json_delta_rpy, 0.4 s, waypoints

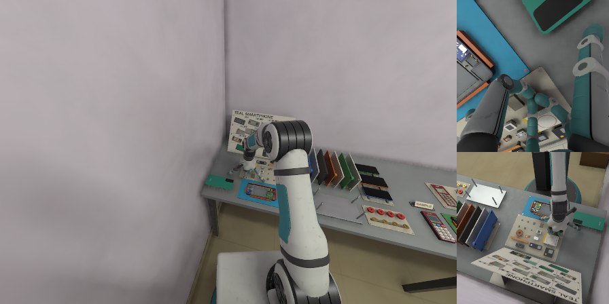R 632 49 9, 0 0 -100, 96 -29 0, 5, tips 0 -10 133, 108 -35 133, 7 8 133, -7 8 133, -110 -36 132. Base. Camera 25 184 780, 73 -2 -69, -3 -100 0

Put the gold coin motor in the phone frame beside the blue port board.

{"arm": {"position": {"x": -0.3, "y": -0.1, "z": 5.1}, "grip": 0.00, "thumb": {"thumb_x": 0.0, "thumb_y": 2.7, "thumb_z": -2.4}, "index": {"index_x": 0.0, "index_y": 1.0, "index_z": 0.0}, "middle": {"middle_x": -2.0, "middle_y": -1.5, "middle_z": -2.2}, "ring": {"ring_x": 2.0, "ring_y": -1.5, "ring_z": -2.2}, "little": {"little_x": 2.0, "little_y": 1.0, "little_z": 2.0}}}
